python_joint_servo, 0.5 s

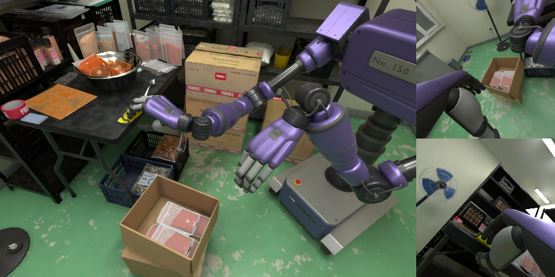R joints 54 19 -31 72 -55 -74 78, 1080 -592 739, 50 -65 -57, 35 -46 82, 42, tips 27 48 217, 37 117 219, 7 117 219, -22 115 213, -48 119 191. L joints 50 -18 -34 100 -11 -116 32, 737 -79 725, -12 0 -99, -99 0 12, 168, tips 26 19 216, 37 -182 218, 7 -183 219, -22 -184 213, -49 -181 180. Torso joints 228. Camera 1219 294 1402, -39 -63 -68, -86 50 3
right.servo_j([0.939, 0.324, -0.535, 1.261, -0.962, -1.299, 1.365])
right.gripper.move(0.042)
right.move_thumb(0.027, 0.048, 0.217)
right.move_index(0.037, 0.117, 0.219)
right.move_middle(0.007, 0.117, 0.219)
right.move_ring(-0.022, 0.115, 0.213)
right.move_little(-0.048, 0.119, 0.191)
left.servo_j([0.881, -0.314, -0.599, 1.747, -0.198, -2.031, 0.558])
left.gripper.move(0.168)
left.move_thumb(0.026, 0.019, 0.216)
left.move_index(0.037, -0.182, 0.218)
left.move_middle(0.007, -0.183, 0.219)
left.move_ring(-0.022, -0.184, 0.213)
left.move_little(-0.049, -0.181, 0.180)
torso.move(0.228)

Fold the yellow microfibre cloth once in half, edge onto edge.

right.servo_j([0.923, 0.336, -0.557, 1.260, -1.009, -1.288, 1.407])
right.move_thumb(0.027, 0.048, 0.218)
right.move_middle(0.007, 0.116, 0.219)
right.move_ring(-0.022, 0.117, 0.213)
right.move_little(-0.048, 0.121, 0.191)
left.servo_j([0.881, -0.314, -0.600, 1.747, -0.199, -2.030, 0.559])
